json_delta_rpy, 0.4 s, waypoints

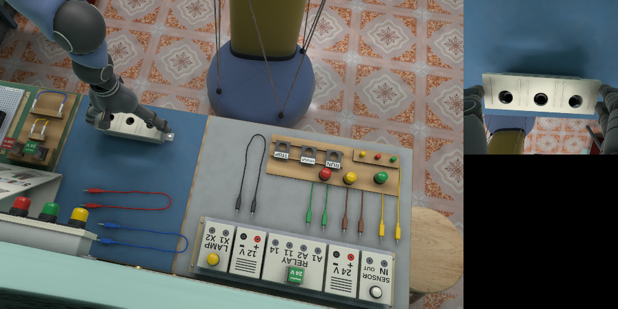R 624 -350 75, 0 -1 -100, -10 -100 1, 152, tips 0 -99 173, 15 100 173, -15 99 173. Base. Camera 1008 -27 949, -34 -5 -94, -9 100 -2

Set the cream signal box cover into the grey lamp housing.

{"arm": {"position": {"x": -7.2, "y": -0.3, "z": -0.5}, "rotation": {"roll": 0.0, "pitch": 0.4, "yaw": 0.0}, "thumb": {"thumb_x": 0.0, "thumb_y": 6.5, "thumb_z": 3.2}, "index": {"index_x": 0.0, "index_y": -5.4, "index_z": 2.6}, "middle": {"middle_x": 0.0, "middle_y": -4.8, "middle_z": 2.0}}, "base": {"forward": -0.1, "left": -0.1, "turn_left": 0.0}}
